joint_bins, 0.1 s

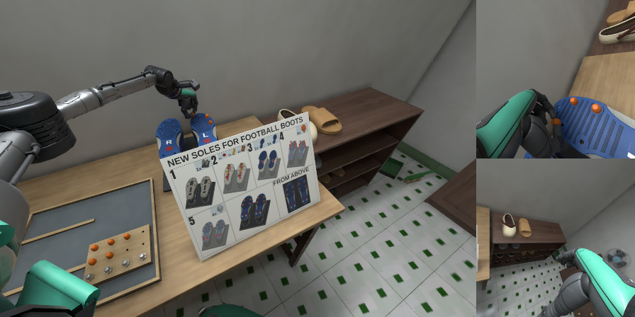R joints -2 128 37 88 117 -77 21, 481 -335 551, 0 0 -100, 100 0 0, 96, tips 15 -12 123, 21 106 124, 4 106 125, -13 107 122, -28 104 102. L joints 90 52 -91 56 83 -46 13, 673 439 155, 0 0 -100, -100 -10 0, 4, tips 18 -32 107, 18 -59 108, 6 -44 65, -10 -42 58, -21 -41 53. Torso joints 258. Base. Head 20 39. Camera 128 29 554, 66 27 -71, 34 -94 -4

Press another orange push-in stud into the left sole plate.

128 128 128 128 128 128 128 255 128 128 128 128 128 128 128 128 128 128 128 128 128 128 128 127 127 128 127 128 129 128 0 128 128 128 128 128 128 128 128 128 128 128 128 128 128 128 128 128 128 128 128 128
